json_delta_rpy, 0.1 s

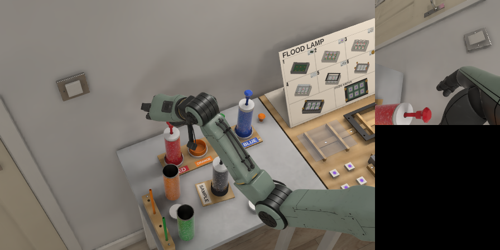R 654 395 257, 49 -21 -85, 45 89 4, 115, tips 19 -13 148, 30 124 150, 8 122 150, -13 48 79. Camera -217 495 1339, 60 -11 -79, -21 -98 -2

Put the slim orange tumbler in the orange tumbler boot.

{}
